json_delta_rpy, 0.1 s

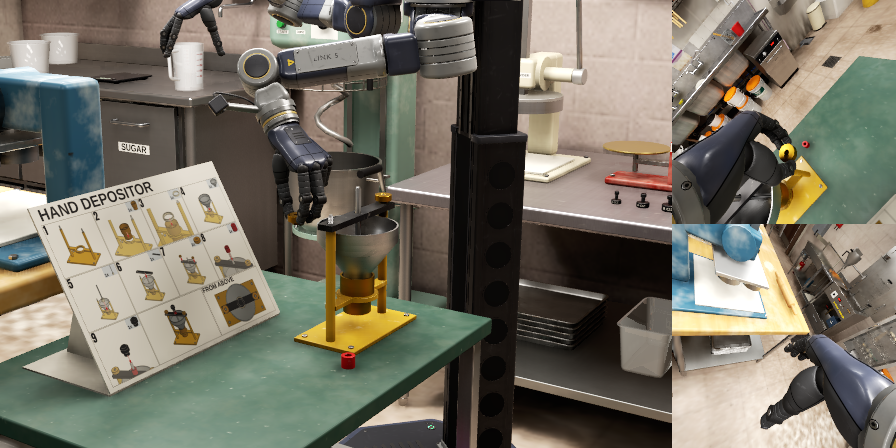R 483 -238 1198, 0 0 -100, 100 0 0, 96, tips 15 -12 123, 21 106 124, 4 106 125, -13 107 122, -28 104 102. L 423 514 1015, 0 0 -100, 43 -90 0, 23, tips 15 -29 124, 23 -67 125, 6 -66 125, -10 -43 55, -22 -42 51. Base. Camera 764 2041 1419, -25 -93 -26, -97 26 0

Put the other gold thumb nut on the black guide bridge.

{"left": {"position": {"x": -6.8, "y": -1.7, "z": 3.3}, "rotation": {"roll": -0.1, "pitch": -0.1, "yaw": 3.8}, "grip": 0.08}}
